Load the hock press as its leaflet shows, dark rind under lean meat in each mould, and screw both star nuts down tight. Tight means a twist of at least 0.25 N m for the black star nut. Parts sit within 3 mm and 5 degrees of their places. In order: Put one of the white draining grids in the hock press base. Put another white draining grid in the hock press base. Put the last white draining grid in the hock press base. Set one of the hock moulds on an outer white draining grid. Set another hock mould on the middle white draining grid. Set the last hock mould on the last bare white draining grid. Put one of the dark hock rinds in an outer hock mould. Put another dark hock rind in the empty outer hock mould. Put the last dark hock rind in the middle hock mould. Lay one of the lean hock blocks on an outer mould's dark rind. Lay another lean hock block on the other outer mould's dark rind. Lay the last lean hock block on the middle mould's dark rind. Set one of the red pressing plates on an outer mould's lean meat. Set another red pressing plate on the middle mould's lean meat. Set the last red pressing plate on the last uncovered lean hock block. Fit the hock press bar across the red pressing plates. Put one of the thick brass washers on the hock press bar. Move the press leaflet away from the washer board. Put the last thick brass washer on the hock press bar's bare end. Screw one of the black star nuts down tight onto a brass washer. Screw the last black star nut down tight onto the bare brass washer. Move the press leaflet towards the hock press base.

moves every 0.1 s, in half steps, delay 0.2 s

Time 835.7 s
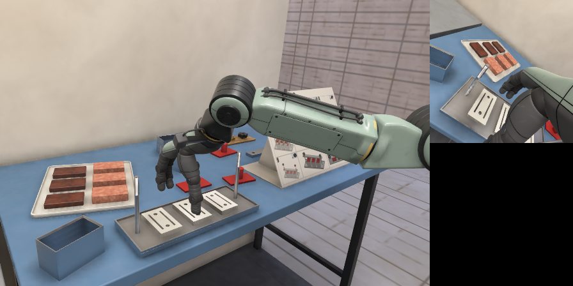C520 R488587406500600501437499578100t519497649i531615650m508616650r487549578e595539373

hold
R499500498 B500500499
B505500495
B513500487
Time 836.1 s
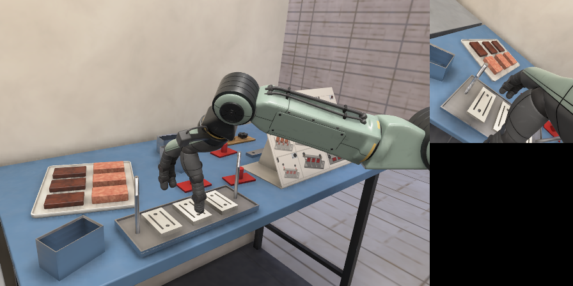C520 R488587406501600501438500578100t519497649i531615650m508616650r487548580e595538373

B522500478
R496504505 B531499469
B539499461
B545498456
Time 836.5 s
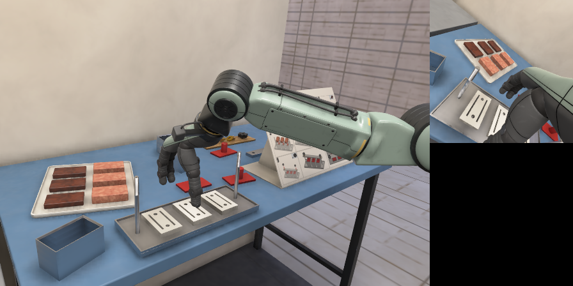C520 R484586416500600501441499581100t519497649i531615650m508616650r487548580e588539381

R500500503 B550498450
R500500503 B555497447
B558497444
B560497443
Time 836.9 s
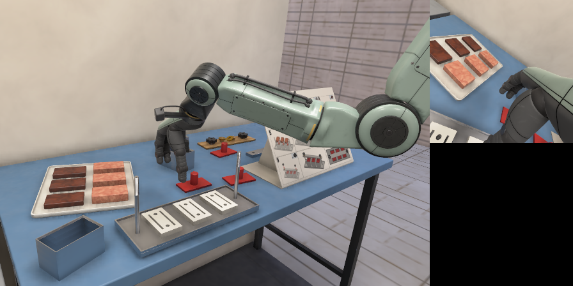C520 R476586450501600501453499588100t519497649i531615650m508616650r487548580e573539401

B560497444
B558497445
B555497447
R503498499 B551497452
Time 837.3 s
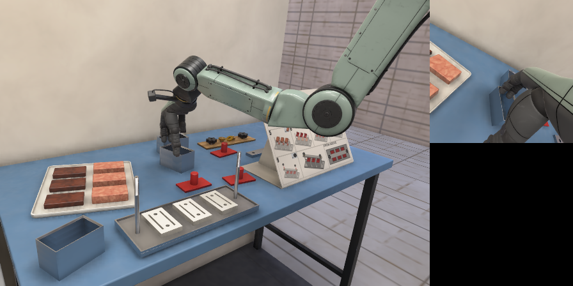C520 R472587493501600501469500595100t519497649i531615650m508616650r487548580e559538428

B545498458
B538498465
B530498472
B522499481
